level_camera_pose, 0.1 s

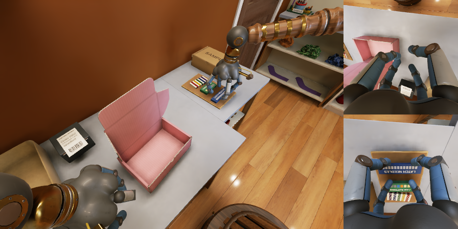R 262 575 643, 0 100 -1, -100 0 -1, 80, tips 0 -50 179, 50 0 179, 0 50 179, -50 0 179. L -138 457 99, 22 94 26, 10 24 -96, 35, tips 0 42 181, 13 0 179, 0 -13 179, -49 1 183. Base. Camera 623, -1 77 64, 100 1 0
R565644411500600499400500499080t500500500i500500500m500500500r500500500 L465614275522594526510524404035t500500500i500500500m500500500r500500500 B500500500

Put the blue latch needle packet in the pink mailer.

R566648411500600500400500499080 L466614274523594526511525404034i500500499r501500499
